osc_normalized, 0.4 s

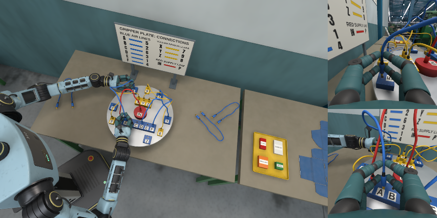R 499 -12 970, 55 81 -21, 83 -54 9, 2, tips 18 -6 132, 19 13 132, -19 14 131, -19 -9 131. L 657 158 948, 77 -64 -1, -64 -77 0, 2, tips 18 8 132, 19 -10 132, -19 -12 131, -19 10 130. Base. Camera 390 -414 1939, 30 29 -91, 80 -60 7

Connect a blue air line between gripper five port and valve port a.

[0.026, 0.017, -0.009, 0.267, -0.068, 0.002, 1.00, 0.000, 0.000, 0.000, 0.000, 0.000, 0.000, 0.000, 0.000, 0.000, 0.000, 0.000, 0.000, 0.000, 0.000, 0.000, 0.000, 0.000, 0.000, 1.00, 0.000, 0.000, 0.000, 0.000, 0.000, 0.000, 0.000, 0.000, 0.000, 0.000, 0.000, 0.000, 0.000, 0.000, 0.000]
